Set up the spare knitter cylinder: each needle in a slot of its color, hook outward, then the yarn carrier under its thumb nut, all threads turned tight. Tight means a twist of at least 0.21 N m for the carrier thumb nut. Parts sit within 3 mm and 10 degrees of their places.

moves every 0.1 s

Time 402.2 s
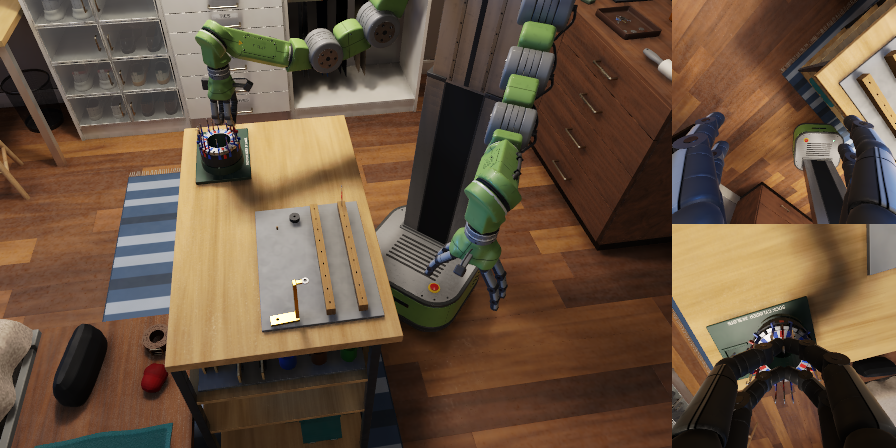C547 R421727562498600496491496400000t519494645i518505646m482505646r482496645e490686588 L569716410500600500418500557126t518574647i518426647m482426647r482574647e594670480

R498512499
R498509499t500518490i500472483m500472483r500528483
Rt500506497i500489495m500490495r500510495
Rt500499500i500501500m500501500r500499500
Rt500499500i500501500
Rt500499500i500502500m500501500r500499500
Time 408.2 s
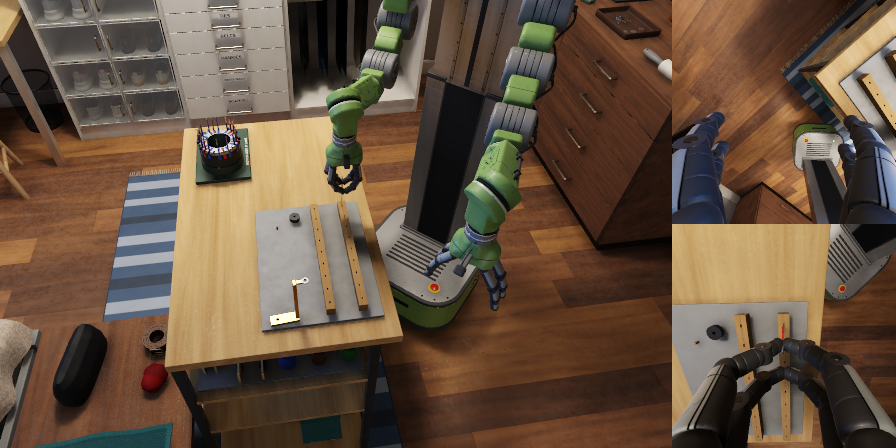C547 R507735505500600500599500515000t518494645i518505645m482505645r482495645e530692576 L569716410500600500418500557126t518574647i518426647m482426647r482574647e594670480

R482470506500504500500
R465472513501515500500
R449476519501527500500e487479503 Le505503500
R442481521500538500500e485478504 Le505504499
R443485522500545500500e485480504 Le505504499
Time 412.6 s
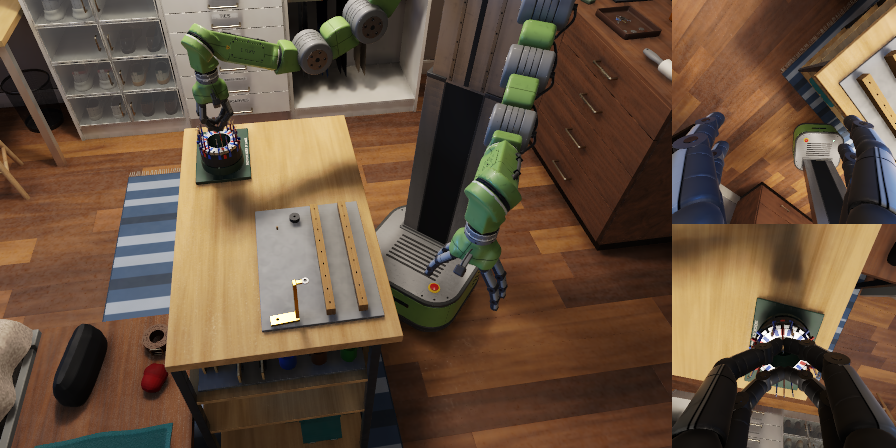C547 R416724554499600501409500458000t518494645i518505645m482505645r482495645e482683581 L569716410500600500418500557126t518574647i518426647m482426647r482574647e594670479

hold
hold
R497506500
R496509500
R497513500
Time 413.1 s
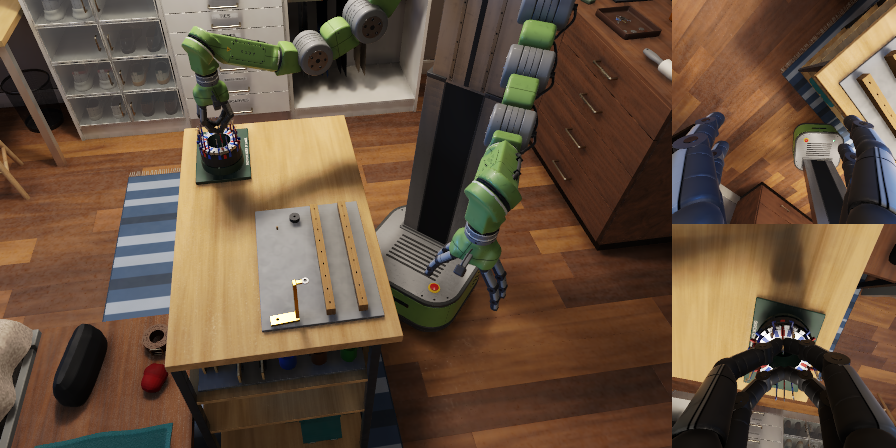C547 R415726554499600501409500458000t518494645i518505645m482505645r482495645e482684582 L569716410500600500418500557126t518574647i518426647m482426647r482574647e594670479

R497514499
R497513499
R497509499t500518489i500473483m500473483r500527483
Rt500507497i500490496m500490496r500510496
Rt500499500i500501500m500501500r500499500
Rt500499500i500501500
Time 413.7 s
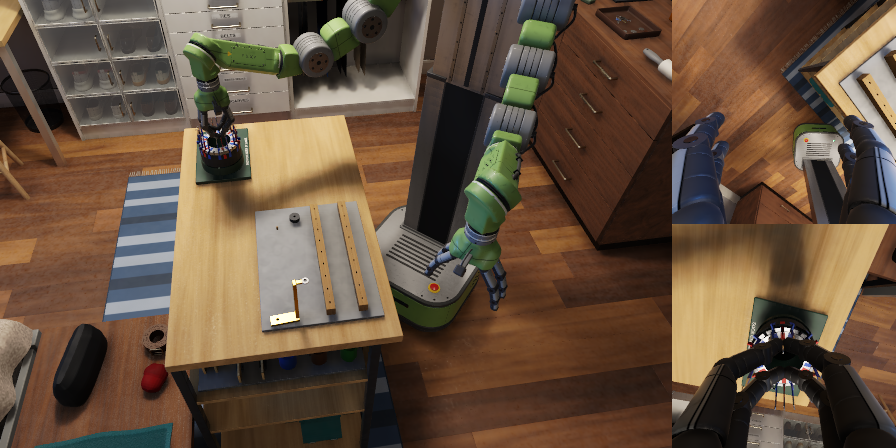C547 R415730554499600501409500458000t518492646i518506646m482506646r482494646e483685582 L569716410500600500418500557126t518574647i518426647m482426647r482574647e594670479

Rt500499499i500501499m500501499r500499499
hold
R498502498t500498500i500501500m500501500r500499500
R501498495t500491501i500510501m500509501r500491501
R507494489500499500500t500487501i500513501m500512501r500488501
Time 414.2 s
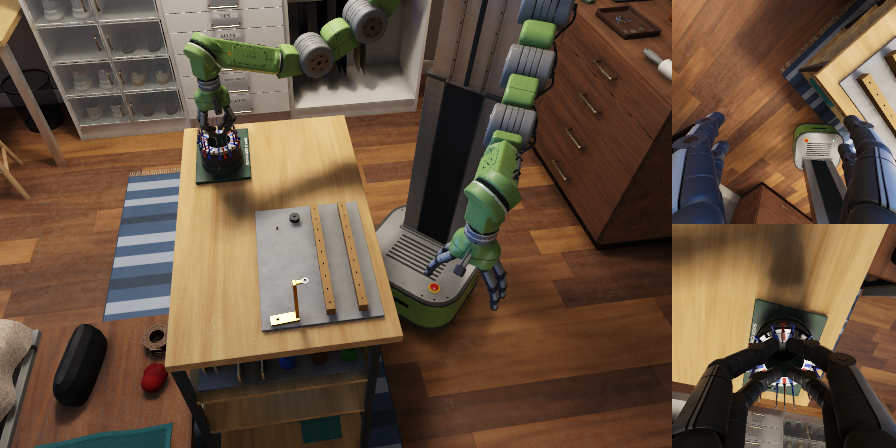C547 R416729553499600501409500458006t518488645i518510646m482509646r482491646e483685582 L569716410500600500418500557126t518574647i518426647m482426647r482574647e594670479

R518493475500492500500t500491501m500511501r500489501
R530495460500483500500
R538497449500472499500
R540499445500464499500r500498500
R541500443500460499500m500501500
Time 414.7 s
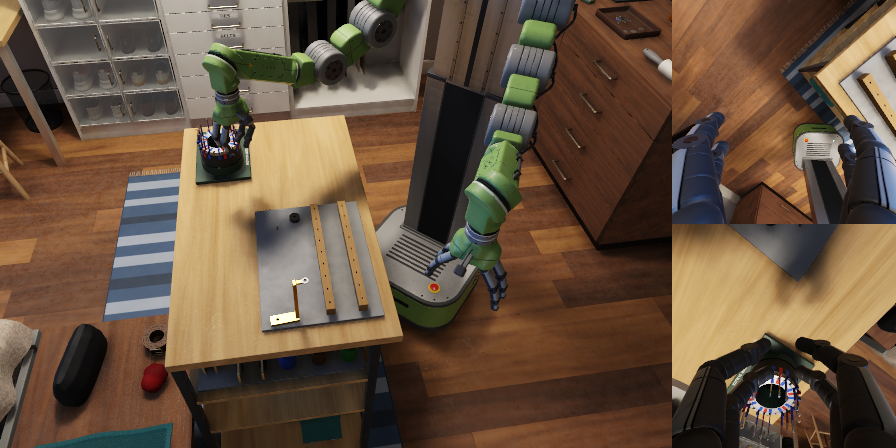C547 R434725529499600500436500423026t518479646i518521647m482520647r482480647e491686573 L569716409500600500418500557126t518574647i518426647m482426647r482574647e594670479

R542500443500458499500
R543500443500458499500
R543500442500459499500
R545500441500461499500
R545500443499464499500
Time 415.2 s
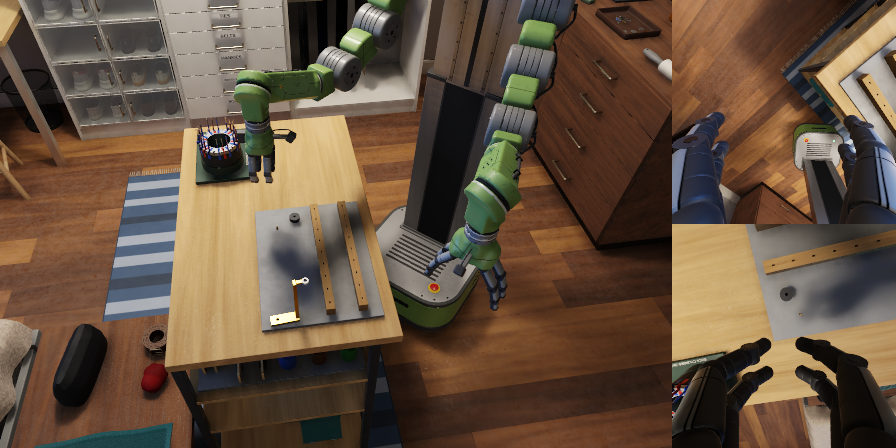C547 R457724499499600501505501400026t518479646i518521647m482521647r482479647e500682558 L569716410500600500418500557126t518574647i518426647m482426647r482574647e594671480

R540500451499475499500
R533500460499487499500
R522500472
R513501483
R504501493
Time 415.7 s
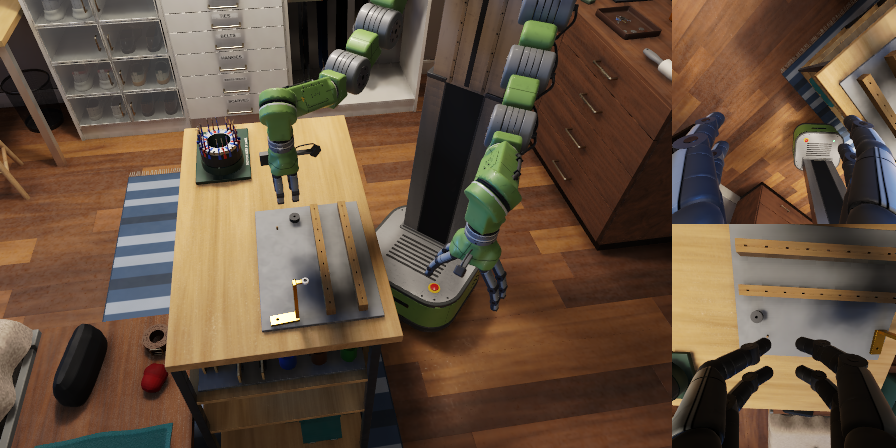C547 R471723482500600500523500403026t518479646i518521647m482521647r482479647e506678548 L569716409500600500418500557126t518574647i518426647m482426647r482574647e594671480

R500502498
R498502499500500500500
hold
R498502499
hold
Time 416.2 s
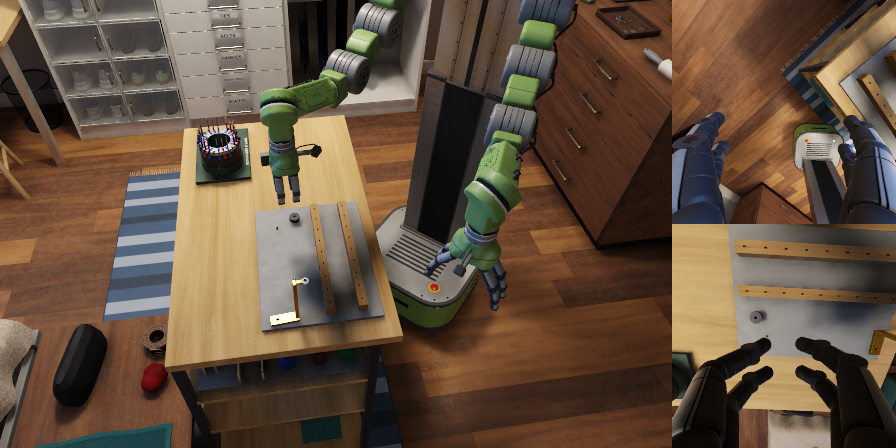C547 R471723482500600500523500403026t518479646i518521647m482521647r482479647e506678547 L569716409500600500418500557126t518574647i518426647m482426647r482574647e594671480

hold
hold
R498501500
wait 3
B502501500
B508506500
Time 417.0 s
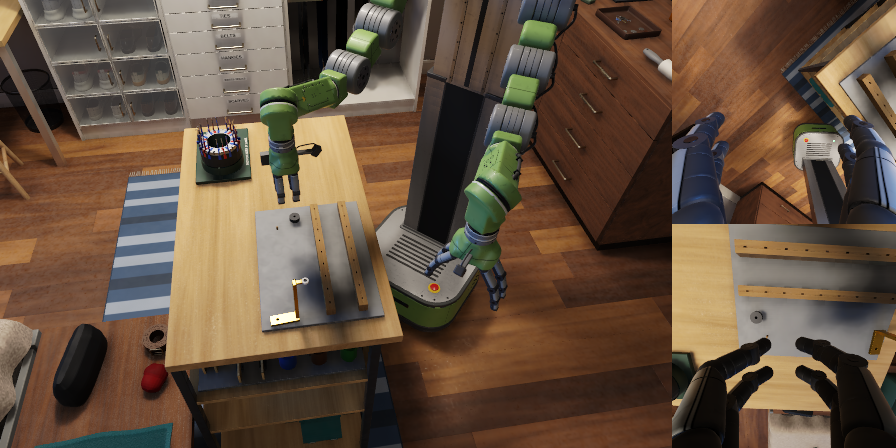C547 R471723482500600500523500403026t518479646i518521647m482521647r482479647e506678547 L569716409500600500418500557126t518574647i518426647m482426647r482574647e594671479

B517512500
B526519501
B533525501
B539530501
B544533501
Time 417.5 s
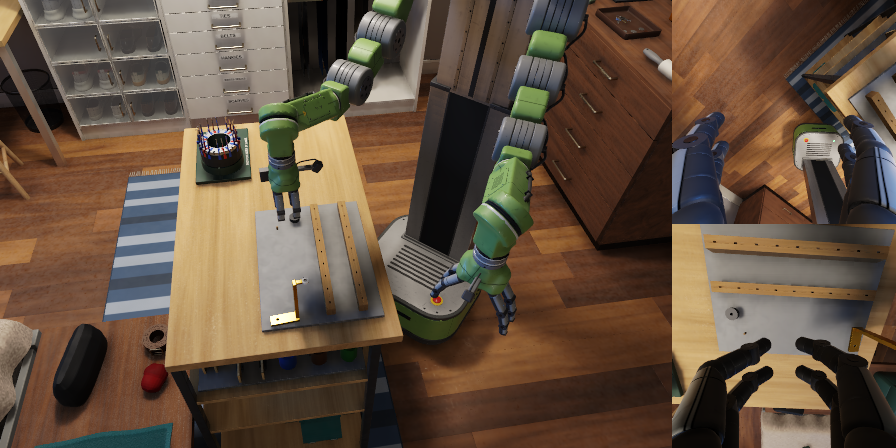C547 R472722465500600500523500403026t518479646i518521647m482521647r482479647e506677529 L571716392500600500418500557126t518574647i518426647m482426647r482574647e594670461

B546536501
L495501499 B546536501
R496503500 B545536501
B543534502
B538530502
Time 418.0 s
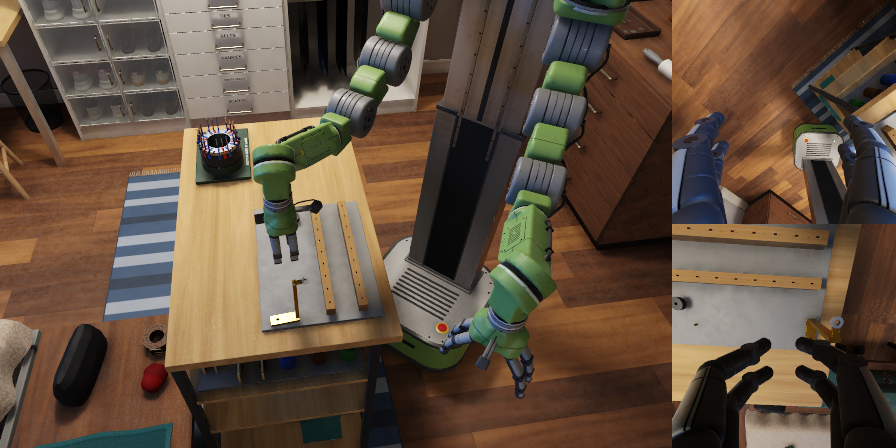C547 R473723434500600500523500403026t518479646i518521647m482521647r482479647e507678499 L571716361500600500418500557126t518574647i518426647m482426647r482574647e595670431

B532525501
B524520500
B516514500
L497499505 B507506500
R498500505
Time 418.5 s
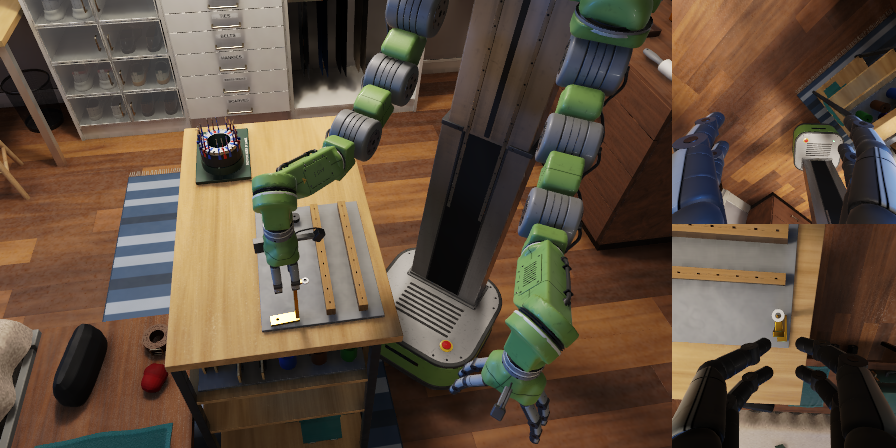C547 R474723417500600501524501403026t518479646i518521647m482521647r482479647e508678485 L573717345500600501418500557126t518574647i518426647m482426647r482574647e596671417

hold
hold
hold
hold
hold
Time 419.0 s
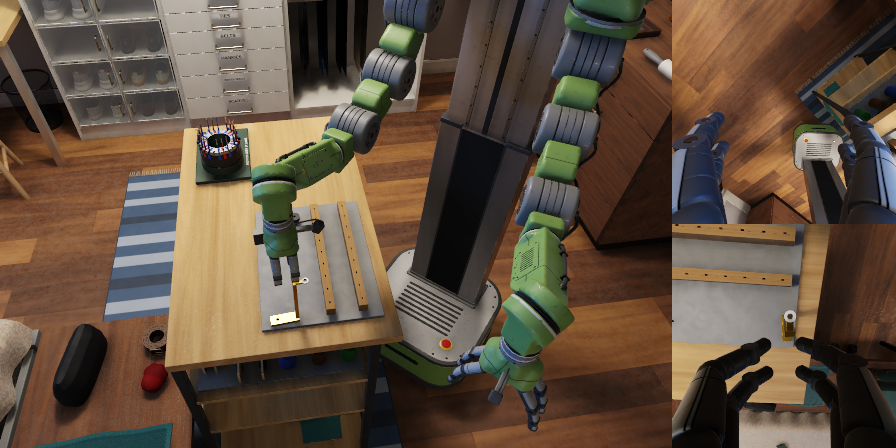C547 R474722421500600500524500403026t518479646i518521647m482521647r482479647e508678484 L573715349500600499418500557126t518574647i518426647m482426647r482574647e596670417

hold
hold
hold
hold
hold
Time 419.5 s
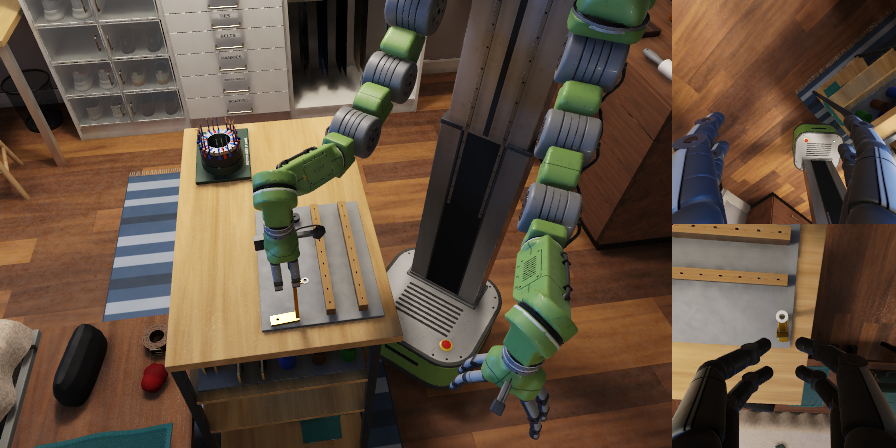C547 R474723419500600500524500403026t518479646i518521647m482521647r482479647e508678484 L573716347500600500418500557126t518574647i518426647m482426647r482574647e596670417

hold
R499503496
hold
hold
R498513498500501500500
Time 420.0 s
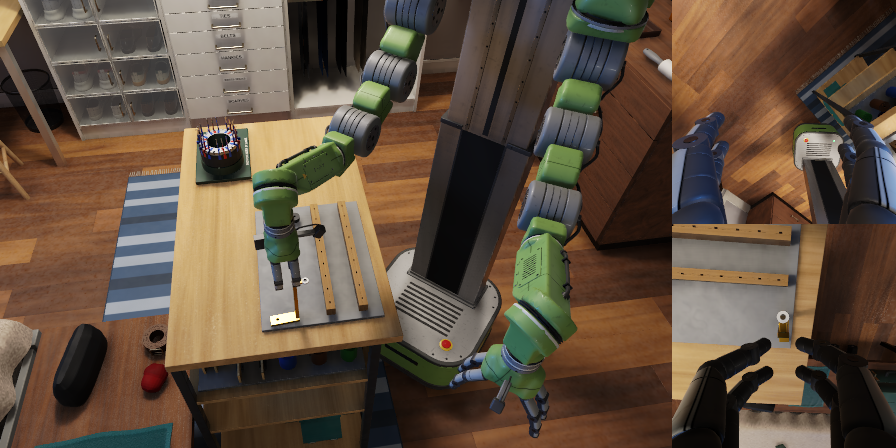C547 R475723419500600500524500403026t518479646i518521647m482521647r482479647e508677484 L573716347500600500418500557126t518574647i518426647m482426647r482574647e596670417

R497522499500503500500
R497525499500503500500
R497521498500503500500
R498517497
R499513497500502500500t500503500i500497500m500497500r500503500
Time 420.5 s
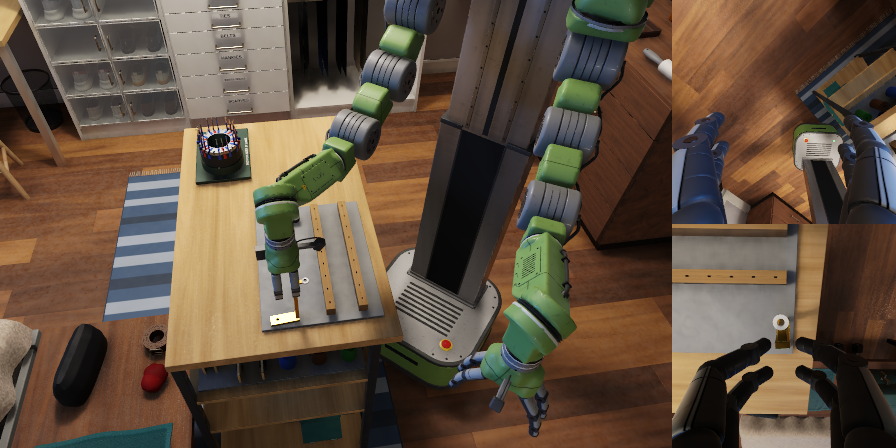C547 R474732419500600500519500402026t518479646i518521647m482521647r482479647e509680484 L573716347500600500418500557126t518574647i518426647m482426647r482574647e596670417

R498508498t500505500i500495500m500495500r500505500 L499502498
Ri500495500m500495500r500505500
Rt500505500i500495500m500495500r500505500
Rt500505500i500495500m500495500r500505500
Rt500505500i500495500m500495500r500505500
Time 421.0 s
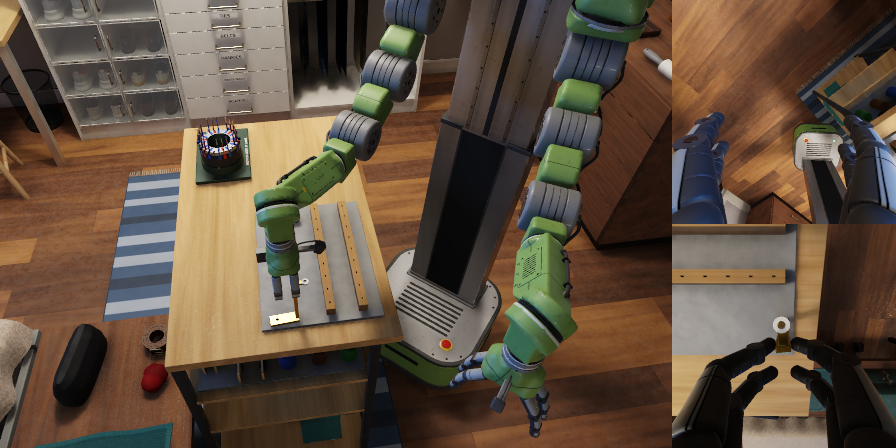C547 R474733419500600500518500402014t518485647i518515647m482514647r482485647e509681485 L573716347500600500418500557126t518574647i518426647m482426647r482574647e597670417

Rt500499500i500499500m500495500r500505500
Ri500500499m500495500r500505500
Rm500495500r500505500
Rm500494500r500505500
Rt500506498i500492498m500493497r500507497
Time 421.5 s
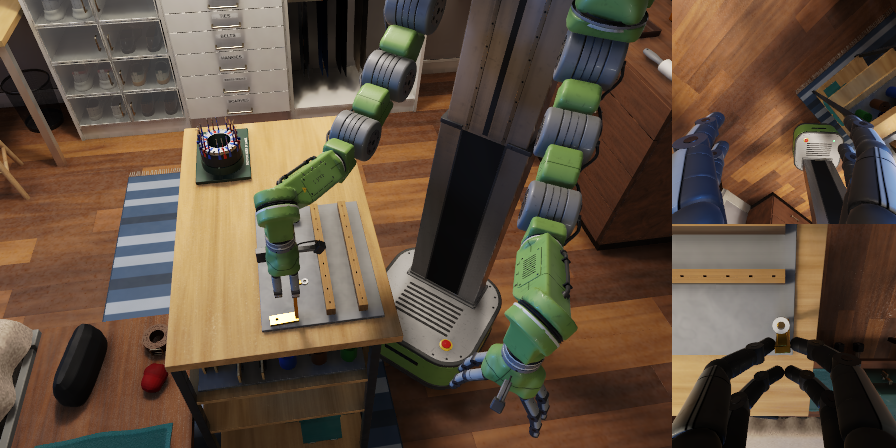C547 R474734419500600500518500402015t518484647i518515646m482507647r482492647e509681485 L573716347500600500418500557126t518574647i518426647m482426647r482574647e597670417

Rt500517493i500478490m500480488r500520488
Rt500526487i500466480m500468478r500532478
Rt500527484i500463476m500466475r500534475
R498501498t500527485r500534476
R498496498i500463476
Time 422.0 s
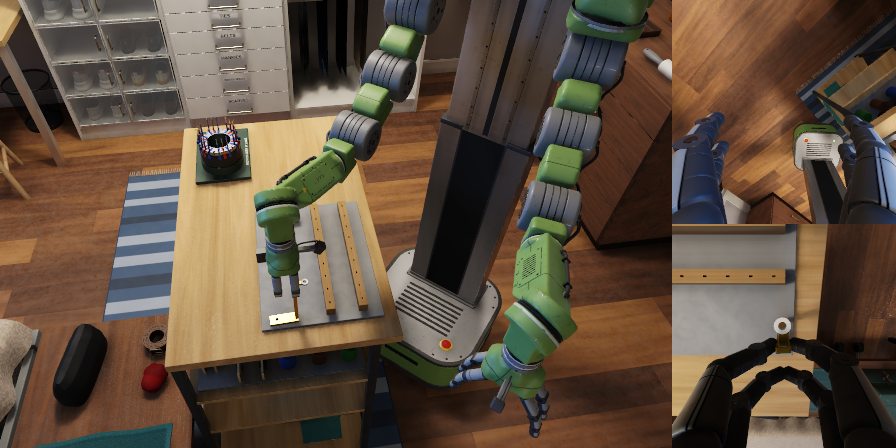C547 R474734419500600500518500402009t518487646i518513646m482505645r482495645e509681485 L573716347500600500418500557126t518574647i518426647m482426647r482574647e597670417

R498490498m500466476
R498481498i500462476
R497475501
R495477509
R492486520500501499500
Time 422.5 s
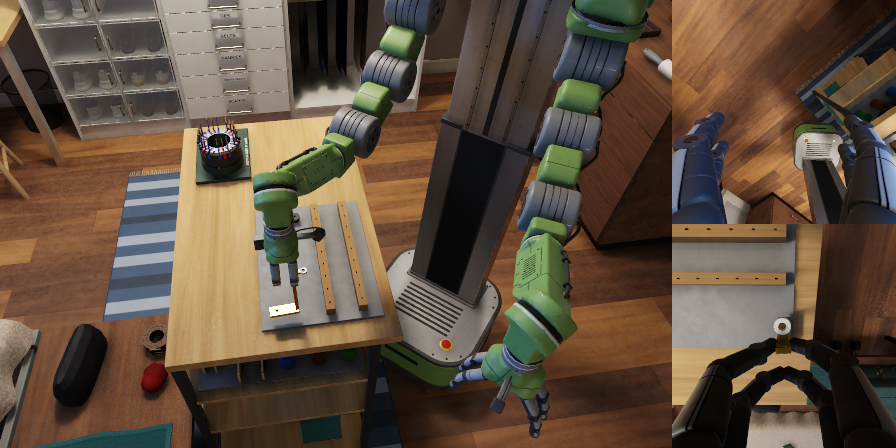C547 R474723420499600500518500402009t519487646i518512646m482505645r482495645e508679485 L573716347500600500418500557126t518574647i518426647m482426647r482574647e597670417

R487493535500505499500
R482496548501510499500e507509533 Le507504500
R479498560501517500500
R478499567501524500500
R478501569501528499500
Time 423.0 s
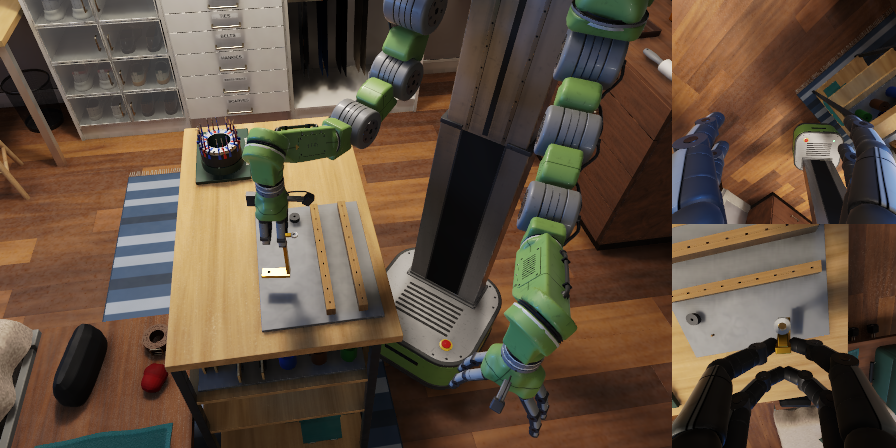C547 R467720447499600499495499400009t519487646i518513646m482505645r482495645e510685503 L573716347500600500418500557126t518574647i518426647m482426647r482574647e596670417

R478502569501529499500
R478502568502529499500
R479502568502529499500
R479502569502530499500
R479502569501530500500
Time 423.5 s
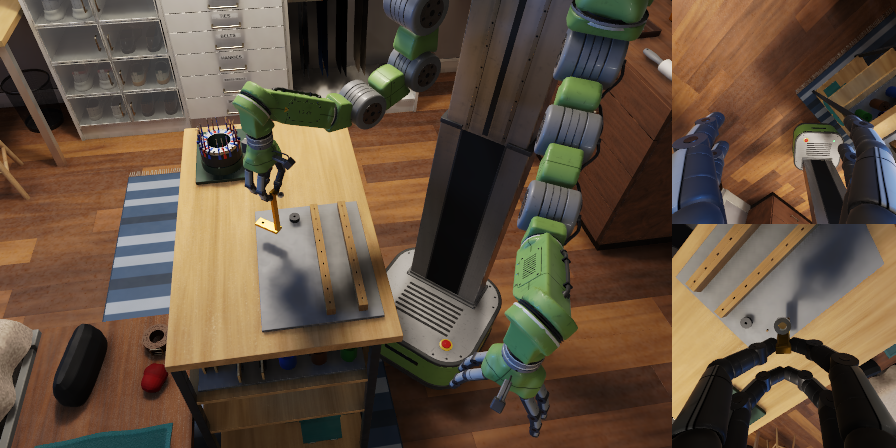C547 R458719484500600499445499416009t519487646i518513646m482505645r482495645e514686524 L573716347500600500418500557126t518574647i518426647m482426647r482574647e597670417

R480502569501530500500
R481502568501529500500
R481501568502529499500
R481501567502529499500
R481502567501528500500
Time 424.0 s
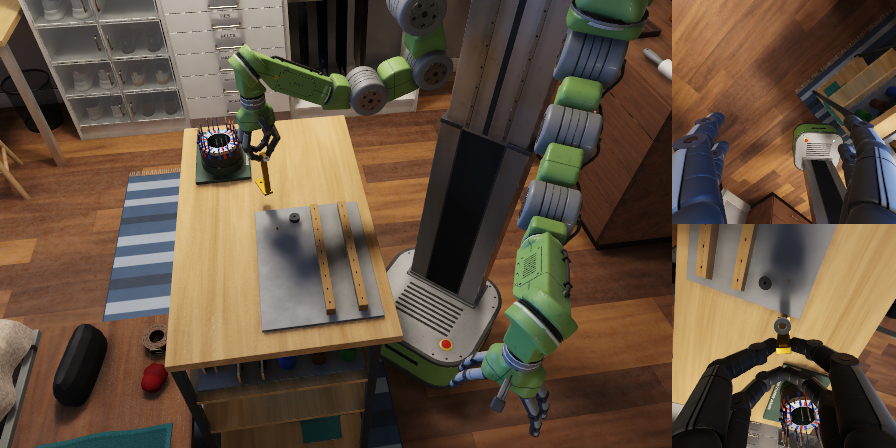C547 R450718520500600499411500455009t519487646i518513646m482505645r482495645e516685536 L573716347500600500418500557126t518574647i518426647m482426647r482574647e597670417

R481502565501525500500
R482502559501518500500
R483502551501511500500
R486503540501505500500
R488502531
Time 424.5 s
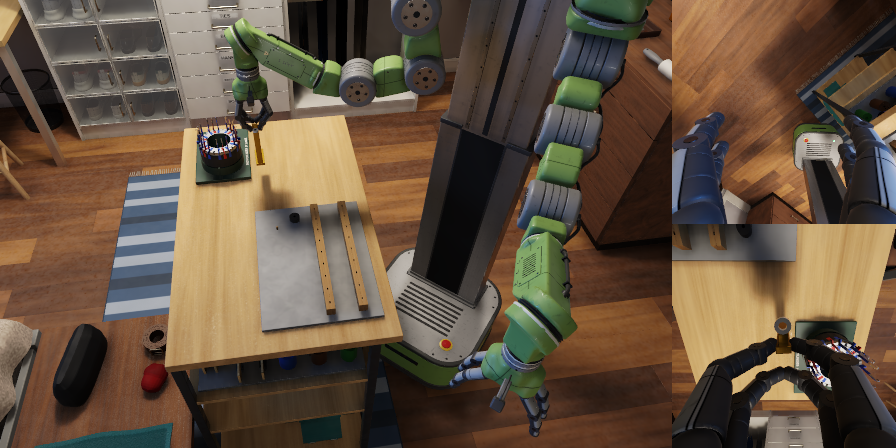C547 R444718549500600499402500482009t519487646i518512646m482505645r482495645e512684544 L573716347500600500418500557126t518574647i518426647m482426647r482574647e597670417

R491503521
R493502513
R496502506
R497502502
hold
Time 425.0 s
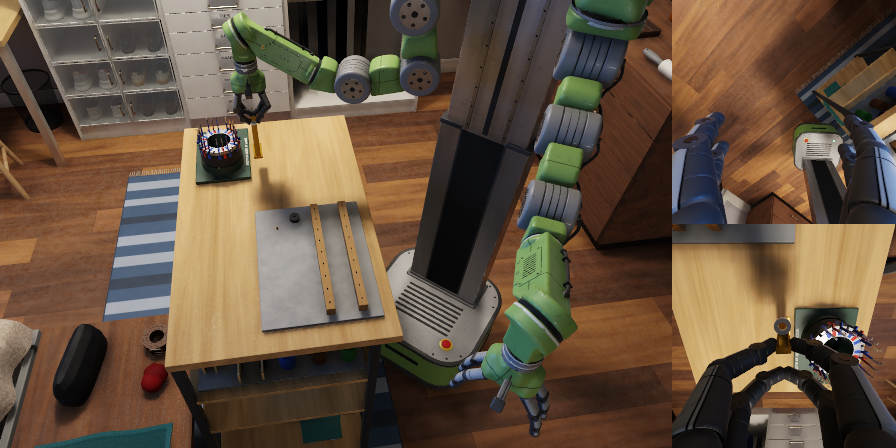C547 R442718556500600500402500482009t519487646i518512646m482505645r482495645e510684546 L573716347500600500418500557126t518574647i518426647m482426647r482574647e597670417

hold
hold
B495494500
L498503497 B485484500
B474473500
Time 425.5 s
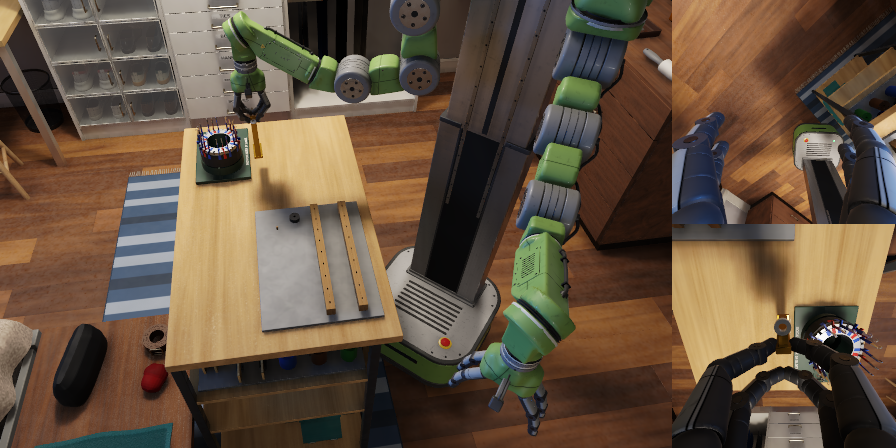C547 R441717557500600501402500482009t519487646i518512646m482505645r482495645e509684550 L573717349500600501418499557126t518574647i518426647m482426647r482574647e596670420

L496497505 B465465499
B460459498
B457457498
B459459498
B464464499
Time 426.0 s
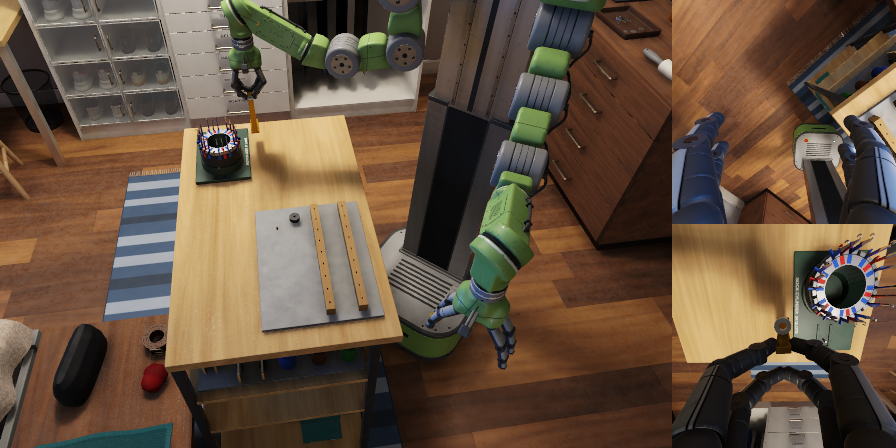C547 R435718591500600499401500483009t519487646i518512646m482505645r482495645e503684579 L565714381500600499418501557126t518574647i518426647m482426647r482574647e589671449

B473472499
L501510487 B484483500
hold
L498506490
L497504493
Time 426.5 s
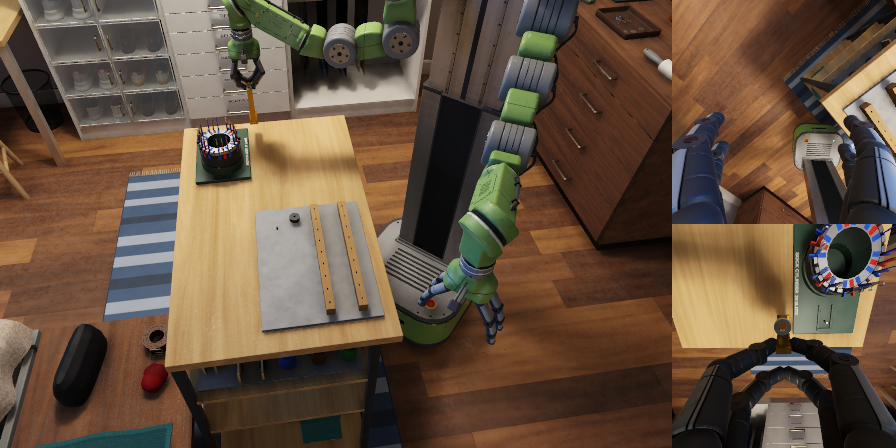C547 R434718598500600500402500483009t519487646i518512646m482505645r482495645e501684589 L564716389500600500418500557126t518574647i518426647m482426647r482574647e587669459

Rt500525486i500462475 L496501498
hold
hold
L498500502
L499503498
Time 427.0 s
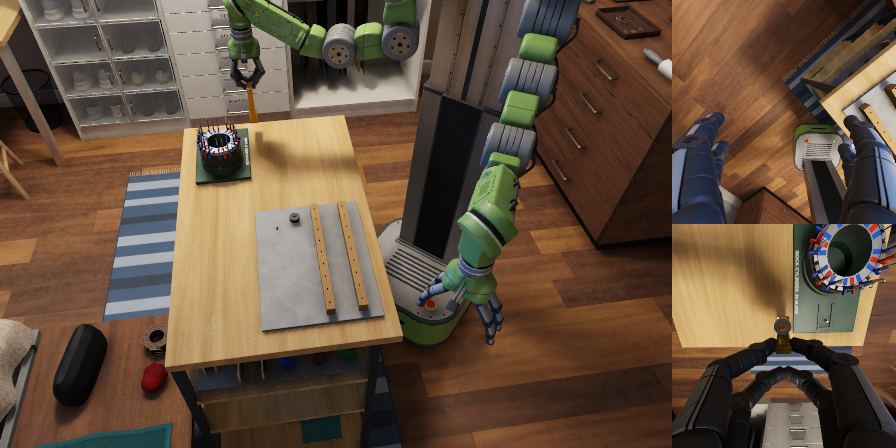C547 R433718600500600500401500483009t519487646i518512646m482505645r482495645e501684590 L563715390500600500418500557126t518574647i518426647m482426647r482574647e587670459

hold
hold
hold
R497502501
hold
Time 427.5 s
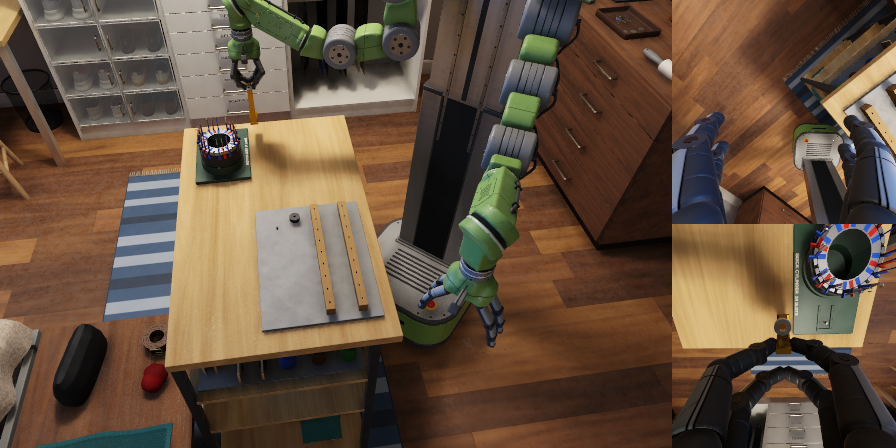C547 R434718599500600500401500483009t519487646i518512646m482505645r482495645e501684589 L564716389500600500418500557126t518574647i518426647m482426647r482574647e587670459

hold
hold
R497502498
R493503497
R486504495
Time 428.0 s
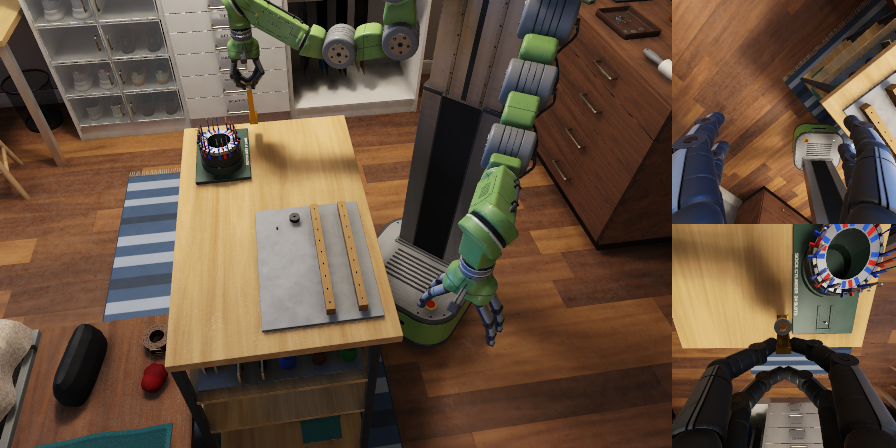C547 R433718599500600500401500483009t519487646i518512646m482505645r482495645e500684589 L564716390500600500418500557126t518574647i518426647m482426647r482574647e587670459

R475507490e493495498
R464509486e485491496
R457510483e480488495
R456511482
R461510483
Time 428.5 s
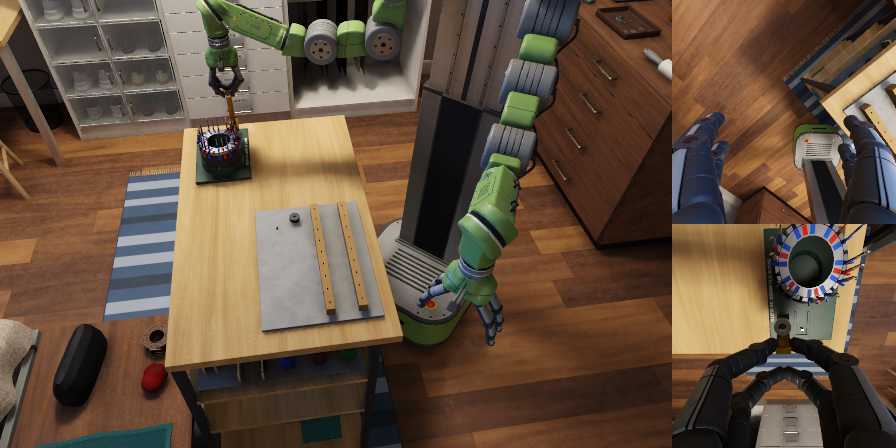C547 R416721592501600500401501483009t519487646i518512646m482505645r482495645e486680588 L563716390500600500418500557126t518574647i518426647m482426647r482574647e587670459

R469509487
R479507492
R488507496
hold
R496504500
